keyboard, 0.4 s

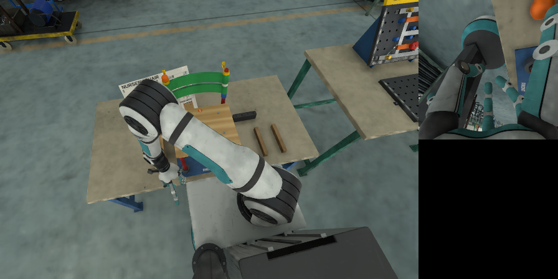R -165 939 241, 28 93 -25, 85 -12 52, 30, tips 0 -23 147, 113 -37 129, 13 19 147, -13 18 146, -113 -37 129. Base. Head -12 62. Camera 1031, 0 88 47, 100 0 0

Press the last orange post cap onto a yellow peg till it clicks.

> a1 f22 w3
